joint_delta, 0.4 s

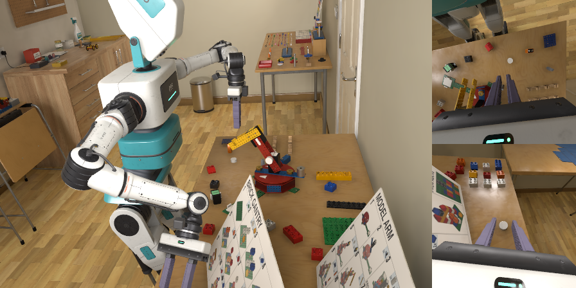R joints 101 88 -135 110 -135 91 139, 270 -632 836, -18 -68 -71, -97 25 0, 44. L joints 97 48 -86 123 -78 93 -107, 350 162 985, -5 -5 -100, 4 100 -5, 14. Torso joints 364. Base. Camera 588 -1322 1607, -20 88 -42, 98 17 -10

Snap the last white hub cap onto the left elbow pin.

R474485489475497463517500 B500500500
